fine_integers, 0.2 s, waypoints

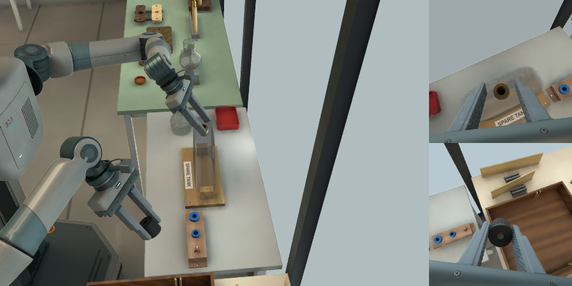R 597 -323 364, 53 -8 -85, -27 -96 -8, 40. L 662 181 262, 57 -5 -82, -9 -100 0, 54. Camera 824 -950 1272, -8 72 -69, 99 12 1
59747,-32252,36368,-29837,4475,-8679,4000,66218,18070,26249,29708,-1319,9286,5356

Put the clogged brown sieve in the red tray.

59736,-32254,36395,-29906,4317,-8551,2846,66213,18103,26166,29674,-1406,9313,2824
